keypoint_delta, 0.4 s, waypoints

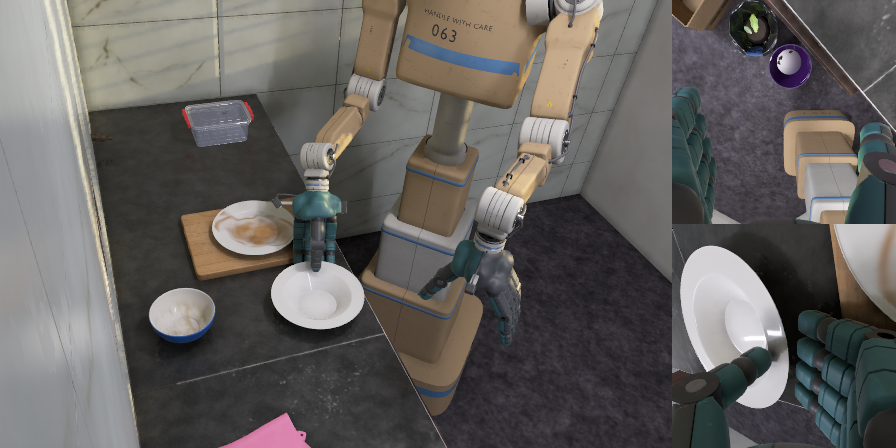R 37 1146 1218, 4 81 -59, -5 59 81, 26, tips 0 -27 180, 43 25 184, 14 25 184, -14 25 184, -43 25 184. L 366 1000 945, 0 100 0, -91 0 42, 156, tips 0 97 180, 43 -93 183, 14 -93 183, -14 -93 183, -43 -93 183. Camera 2018, 5 64 77, 100 -8 0

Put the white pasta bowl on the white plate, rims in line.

R501506482501492495501490485t500501500i500499500m500499500r500499500l500499500 L500500500
